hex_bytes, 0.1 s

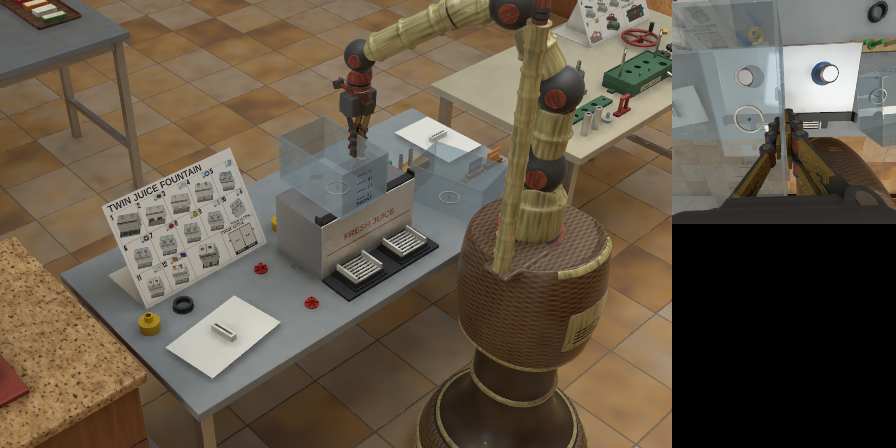R 64 1280 2008, -2 100 -2, 74 3 67, 3. Base. Camera 1616, 1 61 79, 100 -1 0

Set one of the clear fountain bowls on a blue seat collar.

800809872800800800FFE800800800
